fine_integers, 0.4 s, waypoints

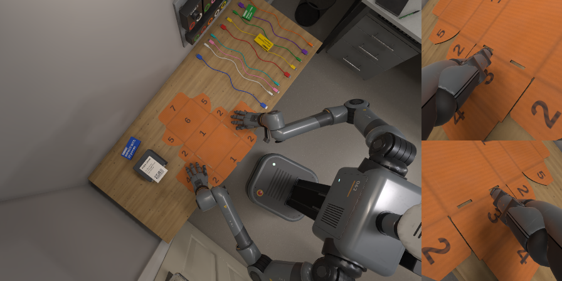R 476 -179 845, -22 -2 -98, 97 12 -22, 27, tips 59 103 74, 33 140 100, 6 153 101, -22 144 97. L 563 183 842, -19 13 -97, -82 53 23, 26, tips 58 -103 74, 33 -140 100, 6 -152 101, -22 -144 97. Base. Camera 583 71 2068, 3 -7 -100, -89 -46 0
47626,-17875,84506,-19785,-22329,2462,2680,5879,10323,7368,3295,13992,10018,560,15314,10107,-2185,14397,9679,56316,18288,84216,14452,-26495,-3104,2635,5770,-10326,7361,3292,-13971,10041,560,-15249,10113,-2186,-14416,9733,0,0,0

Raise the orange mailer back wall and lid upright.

47524,-17866,83344,-19807,-22332,2447,2660,5806,10366,7368,3359,14210,9619,560,15312,10111,-2154,14327,9755,56273,18311,83115,14462,-26515,-3076,2703,5860,-10293,7395,3375,-14233,9692,560,-15366,10093,-2165,-14415,9736,-9,0,4
